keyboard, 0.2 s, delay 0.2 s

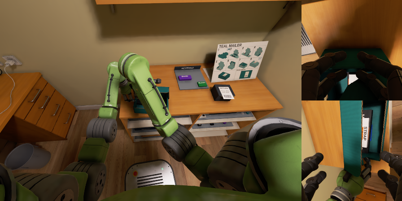R -42 443 397, 4 88 48, -7 48 -87, 95, tips 18 -56 147, 18 56 147, -18 55 147, -18 -55 147. L -129 629 457, 23 97 -1, 11 -2 99, 16, tips 19 16 146, 18 -16 147, -18 -16 146, -18 16 147. Base. Camera 1476, 0 82 57, 100 0 0

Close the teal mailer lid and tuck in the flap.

R> d2 f12 w18 k3
